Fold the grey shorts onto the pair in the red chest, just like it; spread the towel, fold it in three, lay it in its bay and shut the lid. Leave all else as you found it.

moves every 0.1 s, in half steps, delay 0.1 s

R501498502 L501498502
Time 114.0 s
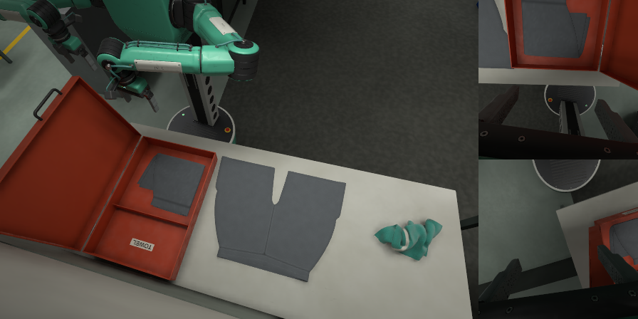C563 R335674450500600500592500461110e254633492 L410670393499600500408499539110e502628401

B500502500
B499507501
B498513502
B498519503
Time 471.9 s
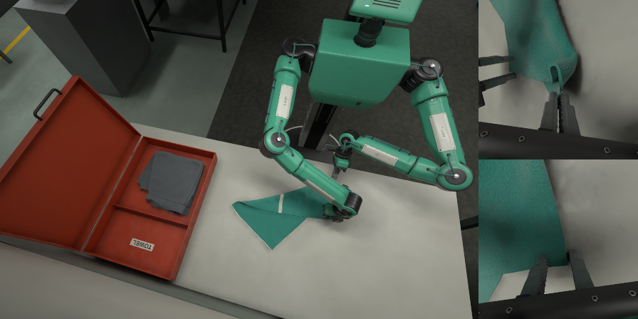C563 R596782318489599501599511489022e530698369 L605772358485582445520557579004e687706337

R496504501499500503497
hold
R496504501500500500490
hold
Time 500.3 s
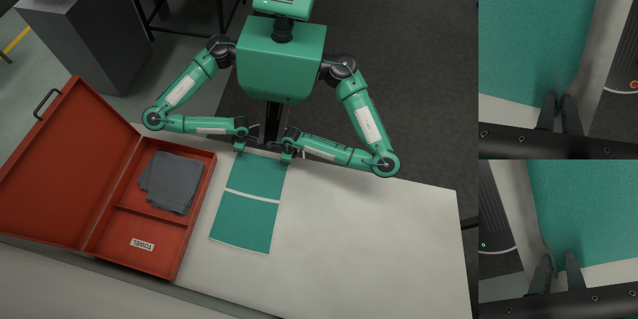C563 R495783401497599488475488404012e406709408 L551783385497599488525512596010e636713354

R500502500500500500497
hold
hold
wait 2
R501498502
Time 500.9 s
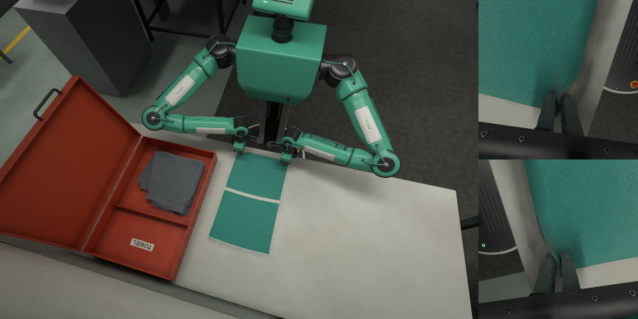C563 R495783401498599488475488404010e406709408 L551783385497599488525512596010e636713354

R501498502500500500504
hold
R500500500500500500496
R501500502
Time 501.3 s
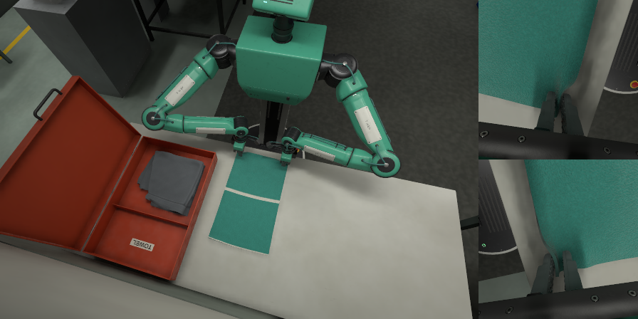C563 R495782401498599488475488404014e406709408 L551783385497599488525512596010e636714354

R501500502500500500494 L501498502500500500495
R501500502500500500495 L501498502500500500495
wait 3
L501500502500500500490
hold
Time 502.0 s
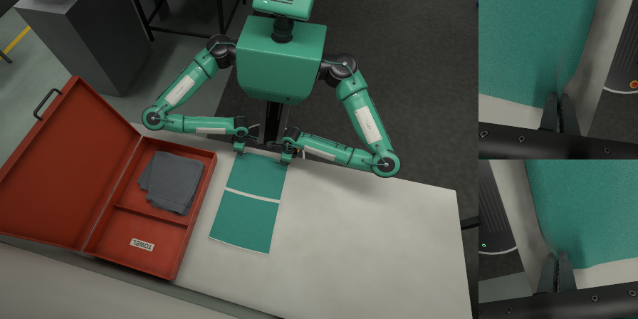C563 R496782401498599488475488404004e406709408 L551783385497599488525512596005e636713354

hold
hold
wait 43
R500492500 L500492500
R499484496502500499500 L499484496502500499500
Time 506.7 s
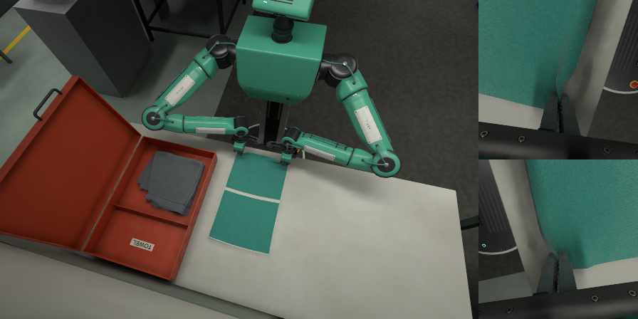C563 R495782401498599488475488404004e406709408 L551783385497599489525512596004e636713354

R497476493 L498476494
R496470489504500500500 L496470491504500499500
R495464487506500500500 L495462487506500498500
R493460481506500500500 L495458483506500498500
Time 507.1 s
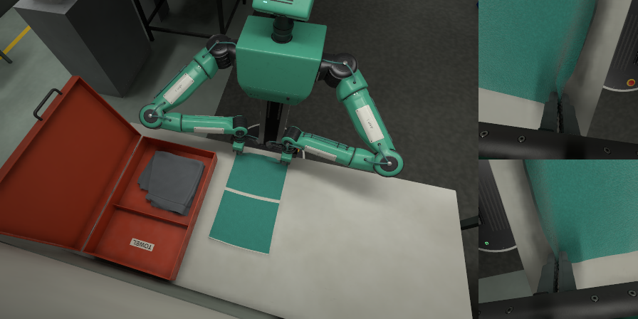C563 R495777399498600491475491404004e405706407 L550777383497600491525509596004e636710353

R491460478506502500500 L494460479507500497500
R492462475508502499500 L492462475507502497500
R492464473509500496500 L491464471509500496500
R489464468509500496500 L492466469509500496500
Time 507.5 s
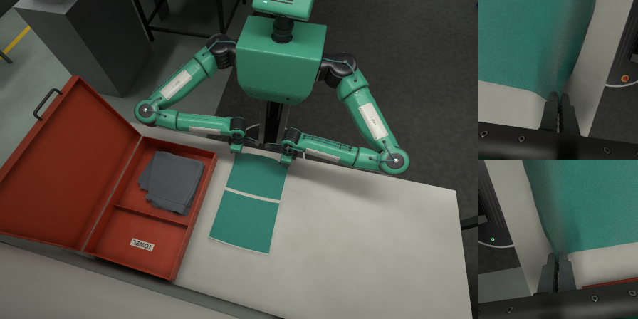C563 R493768393499600497474497403004e403699407 L548768378499600497525503597004e636704351

R489468466510500498500 L491468465509500496500
R490472463512500497500 L490472463512500497500
R489478461512500497500e499478496 L489478461512500497500
R489482461510500498500e502478493 L489484461511500496500
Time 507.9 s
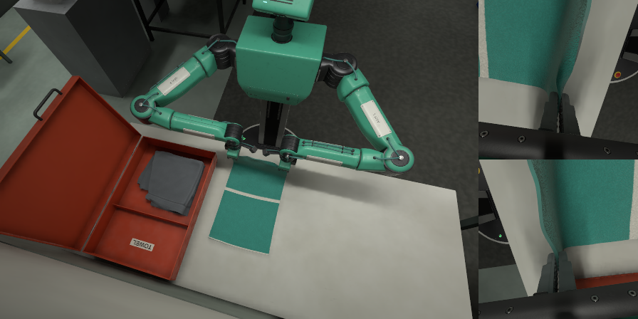C563 R491762385502600506475506403003e402693407 L546762370501600505525494597004e636699350

R489488461510500498500 L487488462509500496500
R488492459511500496500 L487490460510500498500
R488494458511500496500 L488492458512500497500e484490493
R487494456510500498500 L488494458512500497500e482490492
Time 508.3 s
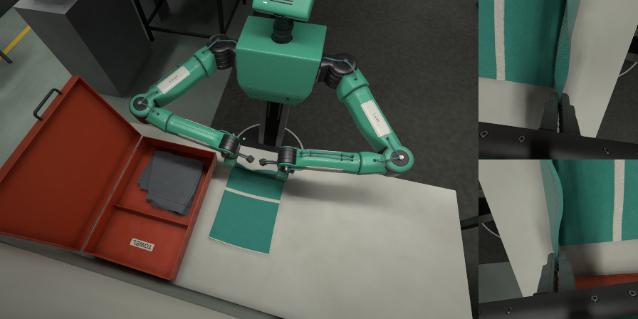C563 R488759376504599514475515404003e402690406 L543759360504599514525486596004e634697349

R487494456510500498500 L488496458511500496500
R488496458510500498500 L490498457511500496500
R488500458510500498500 L490498457510500498500
R488504459510500498500 L488502458510500498500
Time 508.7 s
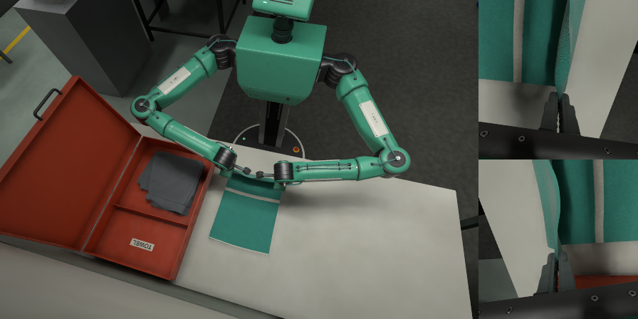C563 R485758366506597522475523406003e404690404 L541759350506597523524477594004e630695347

R490508459509500496500 L488508459509500496500
R488514459509500496500 L488514459509500496500
R487520460508500499500 L487520460509500496500
R489522461508500499500 L489524461507500497500
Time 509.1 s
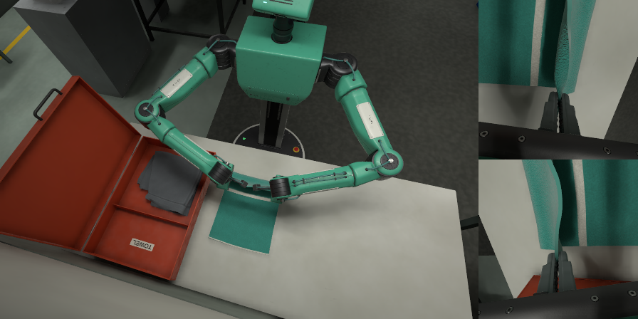C563 R483761356508595530476531408003e408692400 L538761341508595530524469592004e625697345

R490524463508500499500 L490524463508500499500
R491524465507500497500 L491524465508500499500
R491526465507500497500 L489526468507500497500
R489528468508500499500 L490528469507500497500e459508494
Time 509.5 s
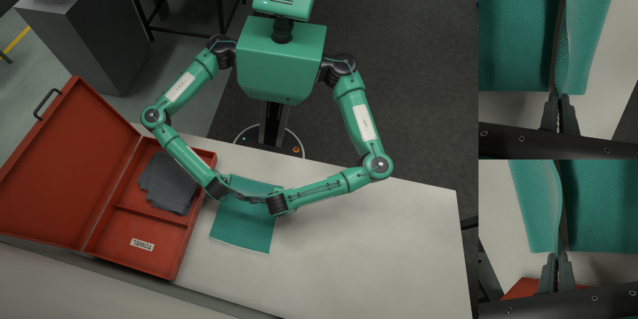C563 R480767348510593536477538410003e413696396 L536767332509593536523463590004e618700344

R491530471506500500500 L490532469507500497500e458512497
R491532471506500498500 L491532471506500498500
R493530477504500499500 L494530479506500498500
R495526483504500499500 L495526483504500499500
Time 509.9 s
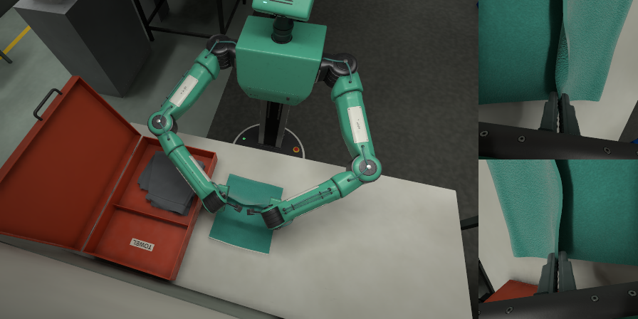C563 R478774341511590542477543413003e420700392 L534774325511590542523457587004e610703344

R497520488 L496520489502500499500
R497514493502500499500 L499512492502500499500
R499506496 L499504496
L500500500
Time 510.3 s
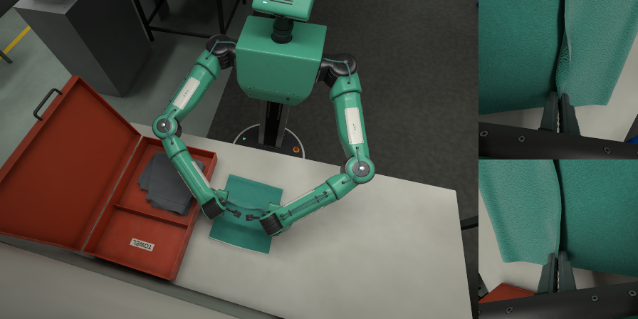C563 R477778338512589544477545414003e424703391 L533778322512589543522455586004e605706344

hold
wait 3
R501496502 L501496502
hold
hold
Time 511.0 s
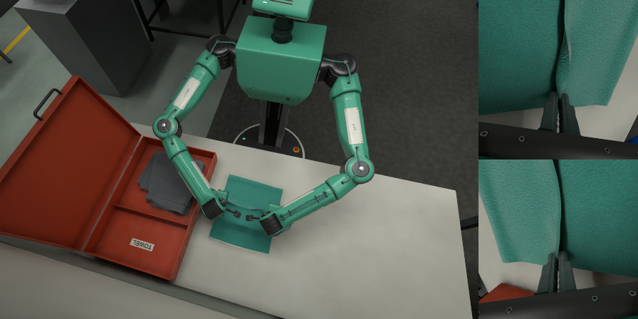C563 R477778338512589543477545414003e424703390 L533778322512589543522455587004e605706344

hold
R501498502501500502521 L501498502500500500520
hold
R501498502500500500500
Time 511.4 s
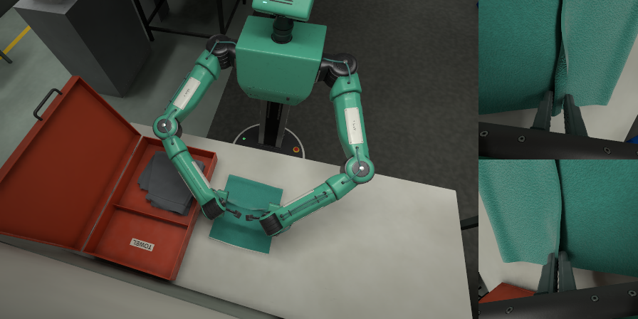C563 R478778338511589544477545414013e424703390 L533778322512589543522455587024e605706344

hold
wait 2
R499494496498500501500 L499492496500500500503
R496488489496500501506 L496486491498500501506
R493480481496500500500 L493480483494500502500
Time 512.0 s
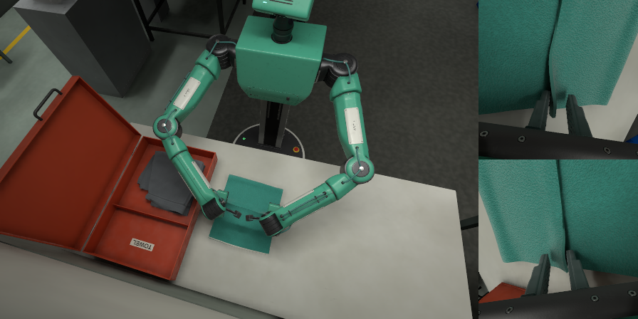C563 R477778337511590543477544413024e424702390 L533777321512589543522455587030e604705344

R491474476492500501509 L493474477493500503503
R489470468486498503500 L490468469487500505500
R490466463481500505503 L491466465481500505503
R490464463479500506500 L491466465479500506500
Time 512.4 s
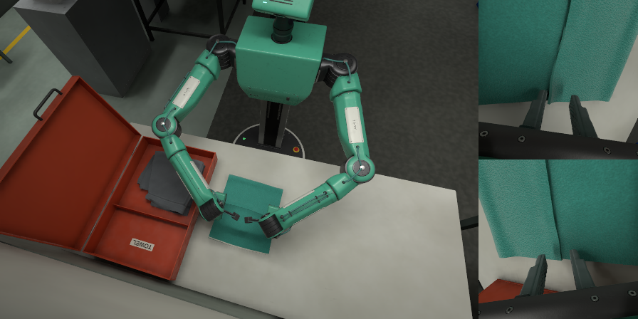C563 R475773331510592538477539411033e424699389 L531773316509592538523461589033e604703343

R490466463479500506503 L491468465479500506503e500472494
R492472469483500505500 L492472469483500505500
R493476477484500504503 L493476477486500503503
R496482484488500503500 L494482485488500503500
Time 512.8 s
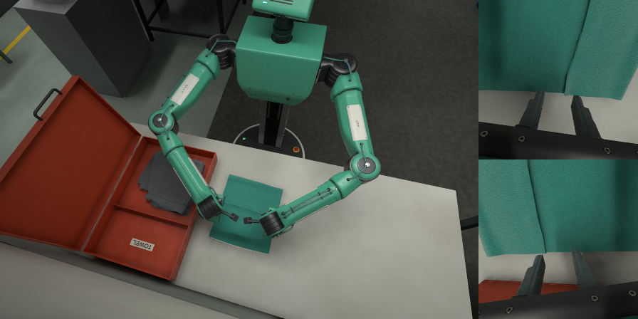C563 R473766322506597522476523406042e422693389 L529765308506597522525477594042e606696342

R498486490492500501500 L496488491490500502500
R499492496494500502500 L499494496
R500496500
R501498502500500500500
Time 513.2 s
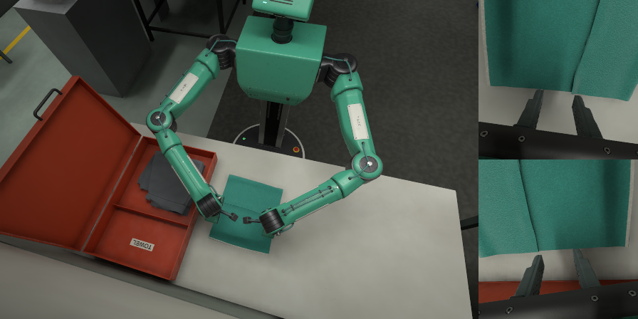C563 R472763320504599517475517405042e422692389 L528764306505598517525482595042e606695342

L501498502
B501500500
B507500500
B518500500
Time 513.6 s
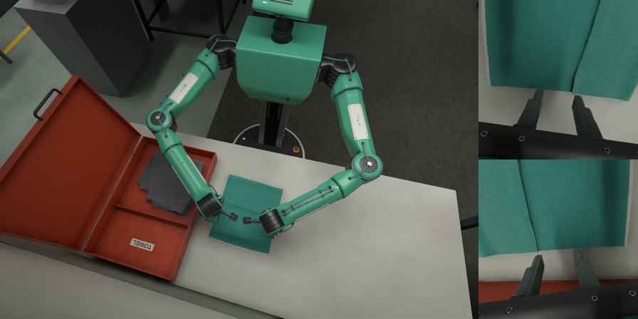C563 R472763320504599517475517405042e422692389 L528763305505598517525482595042e606695342

B529500500
B535500500
B535500500
B529500499
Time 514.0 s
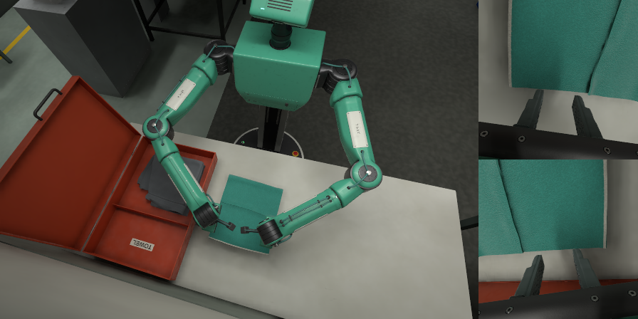C563 R469764309504598517475517405042e419692378 L525764294505598517525482595042e603695331

B517500499
hold
hold
hold
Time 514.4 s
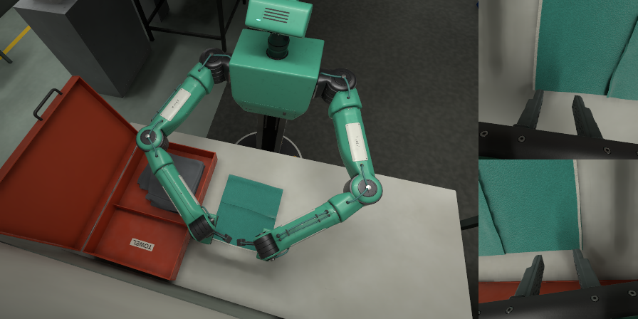C563 R467764301505598517475517405042e416691371 L523764286505598517525482595042e601695323

hold
hold
hold
hold
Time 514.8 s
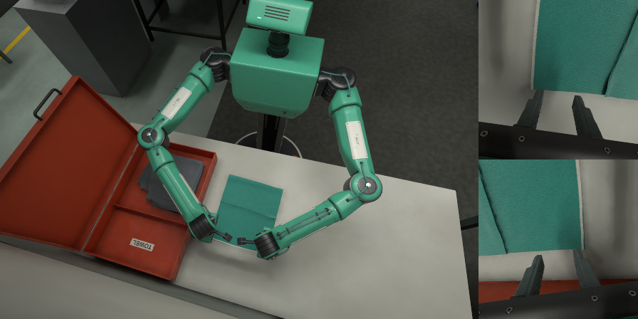C563 R467764301505598517475517405042e417692371 L523764286505598517525482595042e601695323

hold
hold
hold
R499504498 L499504496
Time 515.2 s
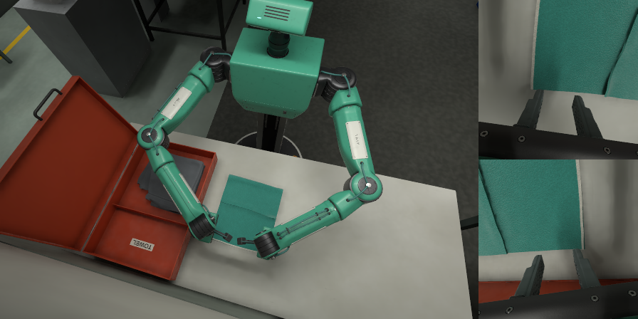C563 R467763302504599517475517405042e417692371 L523763287505598517525482595042e601695323

R499510492498500501500 L499510492498500501500
R497518488 L499518487
R497524486496500501500 L498524484496500501500
R495532483 L496532480496500501500
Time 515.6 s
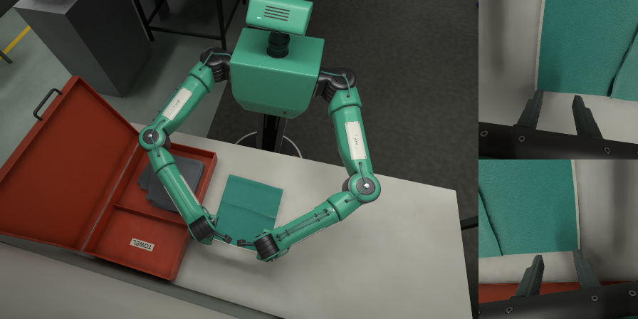C563 R467766300504599516475517405042e418693370 L523766285504599516525483595042e600696323

R495538483496500501500 L496538480494500502500
R497542488494500500500 L499542486
R497540493494500500500 L500542494496500501500
R497536499 L499536498496500500500
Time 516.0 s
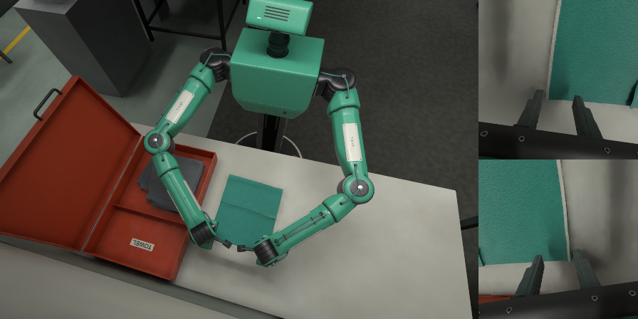C563 R466774296504599513475514404042e421697369 L522775280503599514525486596042e597701324

R501530502 L500530500
R501522502 L501522502
R501516502 L503516501
R501508502
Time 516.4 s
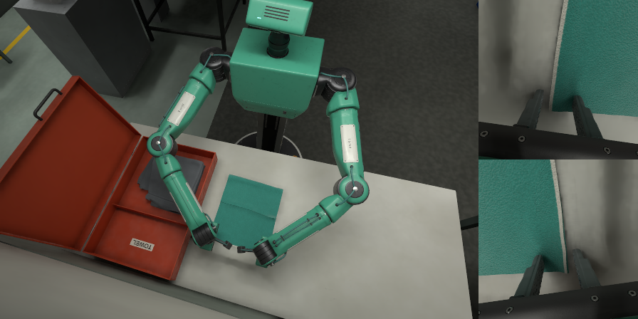C563 R466782295503599512475512404042e423701369 L522782280504599512525488596042e595704325

hold
L501506502
hold
R501506502502500499486 L501506502502500499486
hold
